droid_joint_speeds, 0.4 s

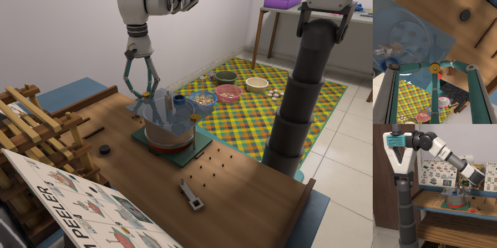R joints 6 54 -17 118 53 -99 123, 422 -399 164, 0 0 -100, -1 -100 0, 28, tips 0 -21 198, 18 10 199, -17 10 199. Torso joints 539. Base. Camera 866 172 567, -60 -53 -60, -65 76 -2

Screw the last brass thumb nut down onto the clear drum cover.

[0.18, 0.26, -0.33, 0.00, 0.19, 0.24, -2.05, 0.82, 0.000, -0.003, 0.000, 0.005, 0.003, 0.000, -0.007, 0.004, 0.000, 0.000, 0.000, 0.000, 0.000]
